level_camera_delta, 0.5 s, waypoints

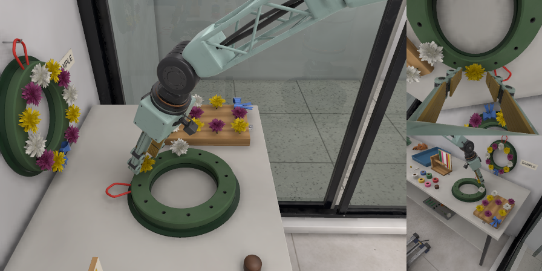R -165 599 688, -37 90 22, -52 0 -86, 69. Base. Camera 655, 0 61 80, 100 1 0

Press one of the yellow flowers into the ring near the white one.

R492471505
